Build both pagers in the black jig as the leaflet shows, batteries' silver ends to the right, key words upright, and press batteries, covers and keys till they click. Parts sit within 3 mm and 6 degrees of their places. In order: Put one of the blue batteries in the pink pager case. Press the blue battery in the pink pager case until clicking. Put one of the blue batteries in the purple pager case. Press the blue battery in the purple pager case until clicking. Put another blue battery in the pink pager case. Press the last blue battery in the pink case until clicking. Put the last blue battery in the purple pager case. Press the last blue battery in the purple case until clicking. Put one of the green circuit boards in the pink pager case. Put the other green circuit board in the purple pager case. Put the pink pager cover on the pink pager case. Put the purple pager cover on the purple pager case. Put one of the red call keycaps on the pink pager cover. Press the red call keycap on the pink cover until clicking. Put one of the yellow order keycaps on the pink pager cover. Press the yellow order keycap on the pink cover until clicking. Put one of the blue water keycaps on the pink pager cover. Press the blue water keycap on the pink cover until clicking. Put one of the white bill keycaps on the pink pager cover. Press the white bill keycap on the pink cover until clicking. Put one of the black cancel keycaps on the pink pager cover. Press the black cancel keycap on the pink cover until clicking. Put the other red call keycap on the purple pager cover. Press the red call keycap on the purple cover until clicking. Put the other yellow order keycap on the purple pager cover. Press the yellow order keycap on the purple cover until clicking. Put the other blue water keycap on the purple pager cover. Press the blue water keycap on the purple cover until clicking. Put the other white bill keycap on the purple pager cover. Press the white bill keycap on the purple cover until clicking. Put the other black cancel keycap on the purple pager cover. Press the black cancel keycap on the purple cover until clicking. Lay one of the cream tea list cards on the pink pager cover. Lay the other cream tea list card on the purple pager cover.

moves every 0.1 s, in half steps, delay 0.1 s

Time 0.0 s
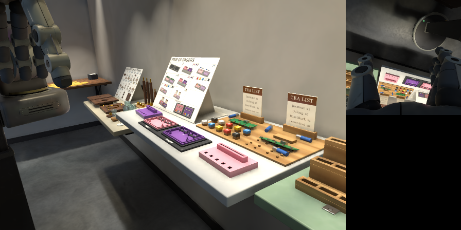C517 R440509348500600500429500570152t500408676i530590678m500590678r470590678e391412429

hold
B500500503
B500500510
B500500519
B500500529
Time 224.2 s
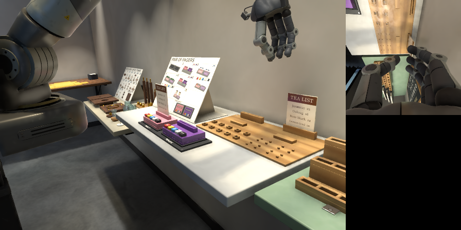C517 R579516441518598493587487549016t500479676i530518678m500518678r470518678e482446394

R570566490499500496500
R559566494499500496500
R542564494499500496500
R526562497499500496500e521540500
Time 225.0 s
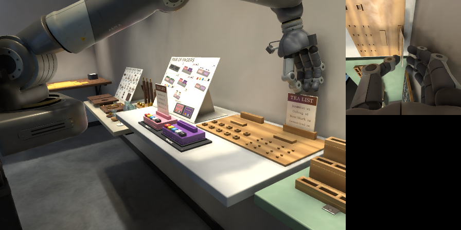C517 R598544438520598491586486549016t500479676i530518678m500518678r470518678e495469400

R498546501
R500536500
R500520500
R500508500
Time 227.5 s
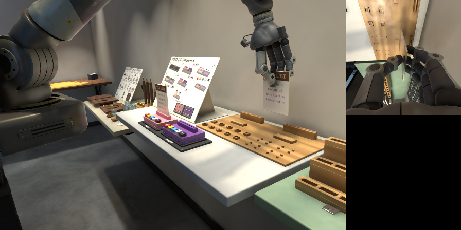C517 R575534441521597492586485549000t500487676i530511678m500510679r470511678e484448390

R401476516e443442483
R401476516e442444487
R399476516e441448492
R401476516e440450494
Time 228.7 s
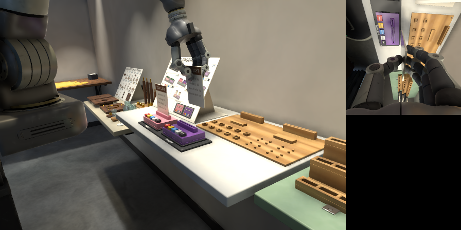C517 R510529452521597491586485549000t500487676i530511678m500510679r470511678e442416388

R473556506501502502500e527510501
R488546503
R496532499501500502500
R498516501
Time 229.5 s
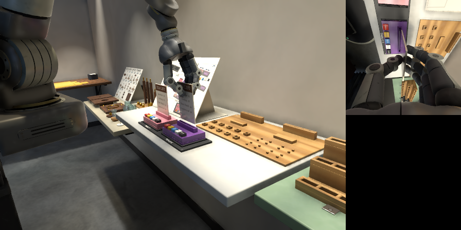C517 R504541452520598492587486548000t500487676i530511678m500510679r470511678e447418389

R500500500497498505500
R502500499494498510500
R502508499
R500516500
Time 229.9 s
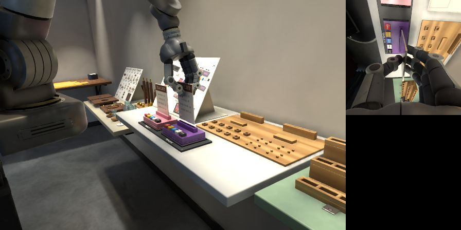C517 R504541452516598490587491549000t500487676i530511678m500510679r470511678e449419389

R498518501
R500518500
R500516500
R500514500
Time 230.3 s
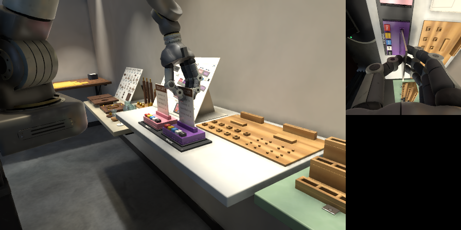C517 R504546452516598489587492549000t500487676i530511678m500510679r470511678e452421390

hold
R500502500500498500500
R500500500
hold
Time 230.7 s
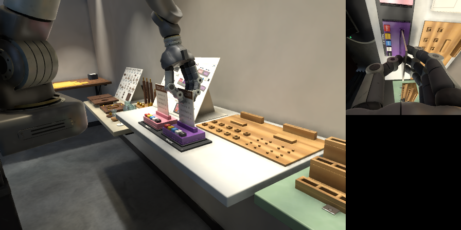C517 R504547452516598489586492550000t500487676i530511678m500510679r470511678e453422390

hold
R500504500m500498499
R500508500t500503498
R500506500t500503499
R500502500
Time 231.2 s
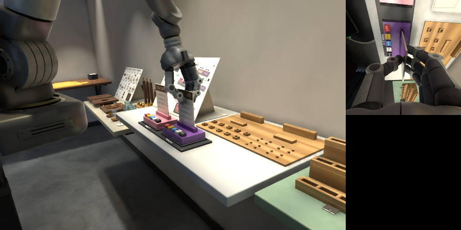C517 R504548452516598489586491550000t500487676i530511678m500511679r470511678e454422390

Rt500502499
hold
hold
Rt500499500i500501500m500501500r500501500
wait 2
Rt500499500i500501500m500501500r500501500
hold
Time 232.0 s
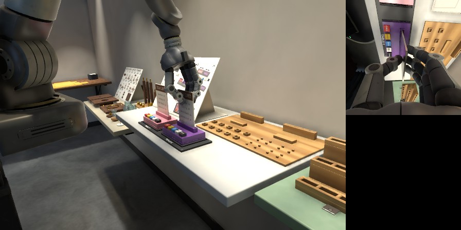C517 R504548452516598489586491550004t500485676i530512678m500512679r470512678e454422390

Rt500499500
Rt500499500i500501500m500501500r500501500
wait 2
R500476500t500495500i500505500m500506500r500505500
R500450500i500505500r500505500e471484492
R499434498r500505500e462480490
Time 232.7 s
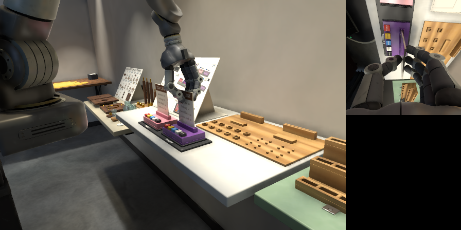C517 R504545453516598490586491550009t500483676i530515678m500515678r470515678e453421390

R498432499e455480494
R491438496
R483450490i500501500
R477470486
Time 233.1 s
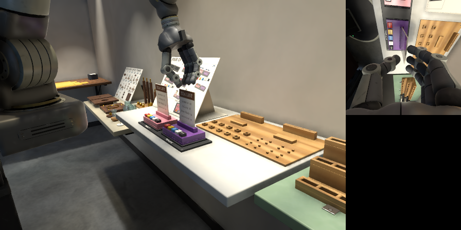C517 R503531452516598490586491550015t500480676i530518678m500518679r470518678e442416389

R477490486
R485500492
R493502496
hold
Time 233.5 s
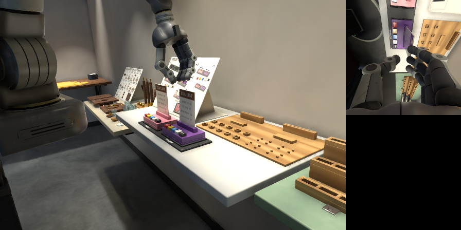C517 R499528449516598489586491550015t500480676i530519678m500518679r470518678e433413390

hold
hold
R519508507512500505500
R535520515521500509500
R539532512522500510500
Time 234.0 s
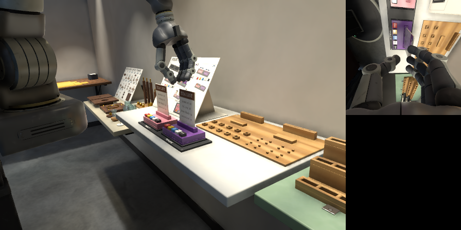C517 R500529450515599493586491550015t500480676i530519678m500518679r470518678e435414388

R528538511519500507500e562528462
R513540509e545522477
R502544501e530516496
R496542499
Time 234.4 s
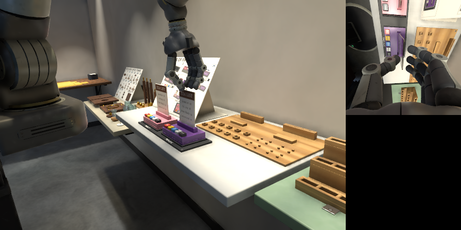C517 R506537453509599505587490548015t500480676i530519678m500518679r470519678e448419381

R495538497
R495532497
R498526499
R500516500
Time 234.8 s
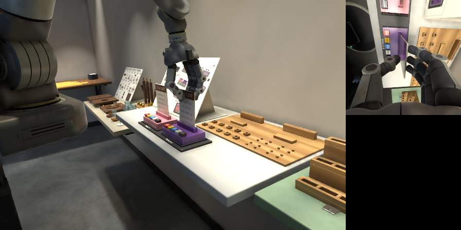C517 R505546453509599505587489548015t500480676i530519678m500518679r470519678e452422382

R499506498
hold
hold
R500500500501500502500
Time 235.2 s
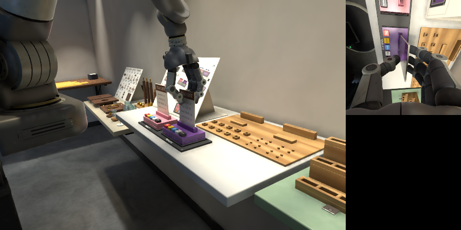C517 R505548452509599505587489548015t500480676i530519678m500518679r470519678e453422382

hold
hold
Rt500505499i500496500m500495499r500496500
Rt500506499i500495500m500494499r500495500
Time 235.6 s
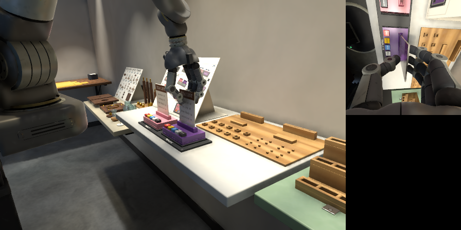C517 R505548452509599505587490548015t500480676i530519678m500518679r470519678e453422382

Rr500495500
Rt500505500i500495500m500495500r500495500
Rt500504500i500495500m500496500r500495500
Rt500504500i500495500m500496500r500495500
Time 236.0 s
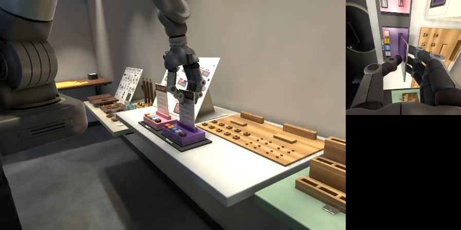C517 R505548452509599505587490548004t500485675i530514678m500513678r470513678e453422382

Rt500499500i500495500m500495500r500495500
Rt500501500i500499500m500499500r500499500
R498500501t500503498i500500499r500499499
R496500499
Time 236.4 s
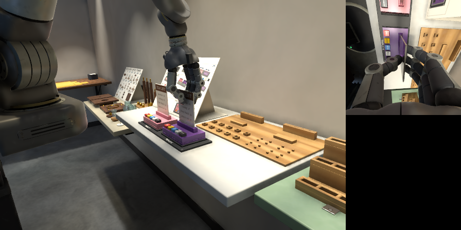C517 R505548452509599505587490548001t500485676i530510678m500510678r470510679e453422382

Rt500505498i500499499m500499499r500498499
R498500499m500498499
hold
hold
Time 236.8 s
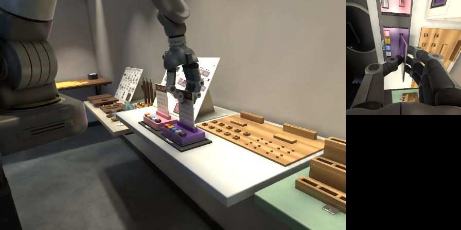C517 R504548452509599505587490548001t500487675i530511678m500511678r470510678e453422382

hold
R499500498t500503500r500499500
hold
Rt500502500
Ri500499500
Rm500499500
Rt500499500i500501500m500501500r500501500
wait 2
Rt500499500i500501500m500501500r500501500
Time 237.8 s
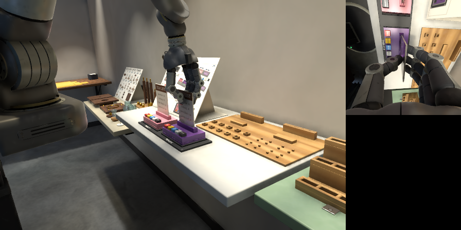C517 R504548452509599505587490548003t500486676i530512678m500512678r470512679e453422382

hold
Rt500499500
Ri500501500m500501500r500501500
hold
Rt500499500
Ri500501500m500501500r500501500
hold
hold
Rt500495500i500505500m500505500r500505500
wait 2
R500496500
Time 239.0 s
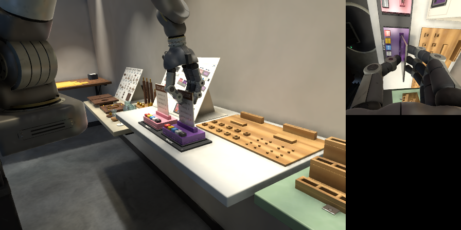C517 R504548452509599505587490548012t500481677i530517678m500516678r470516679e453422382

R498478501
R498456501
R500444500
R500440500e465484495
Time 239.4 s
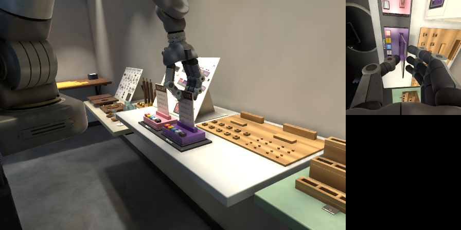C517 R504543452509599505587490548016t500479677i530519678m500518678r470518679e449420381

R502440499500500500500e465486495
R500444500e466486499
R500454500e473490501
R500468500e484494501
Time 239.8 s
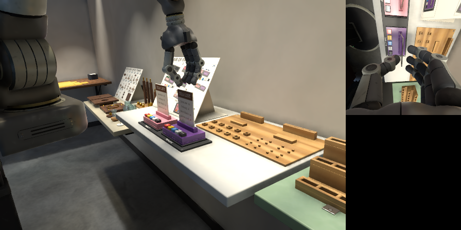C517 R504530452509599506587489548016t500479677i530519678m500518678r470518679e441417381

R500484500
R500494500
hold
hold
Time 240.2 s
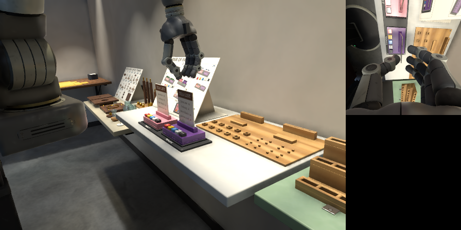C517 R504525452509599505587489548016t500479677i530519678m500518678r470518679e438416381

hold
hold
hold
hold
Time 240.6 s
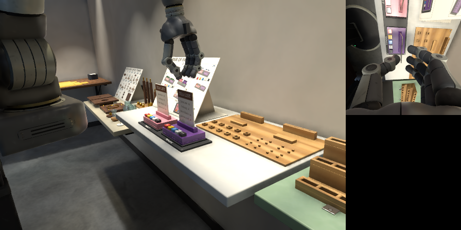C517 R504525452509599505587490548016t500479677i530519678m500518678r470518679e438416381

hold
hold
hold
hold
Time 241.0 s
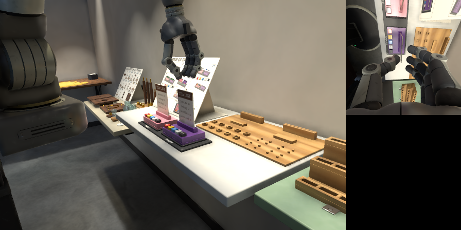C517 R504526452509599505587490548016t500479677i530519678m500518678r470518679e438416381

done
